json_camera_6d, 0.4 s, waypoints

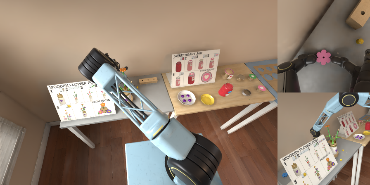R -130 -86 1252, 25 42 87, 66 59 -47, 41, tips 0 -33 158, 30 125 157, 0 31 160, -30 124 157. Base. Camera 980, 0 -58 -82
{"arm": {"position": [-0.130, -0.086, 1.252], "rotation": [0.707, -0.696, 0.125, 0.660, 0.586, -0.471], "gripper": 0.041, "thumb": [0.000, -0.033, 0.158], "index": [0.030, 0.125, 0.157], "middle": [0.000, 0.031, 0.160], "ring": [-0.030, 0.124, 0.157]}, "base": [0.000, 0.000, 0.000]}

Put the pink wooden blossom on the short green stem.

{"arm": {"position": [-0.130, -0.086, 1.252], "rotation": [0.707, -0.697, 0.125, 0.660, 0.584, -0.473], "gripper": 0.021, "thumb": [0.000, -0.030, 0.157], "index": [0.030, 0.124, 0.158], "middle": [0.000, 0.025, 0.159], "ring": [-0.030, 0.124, 0.157]}, "base": [0.000, 0.000, 0.000]}
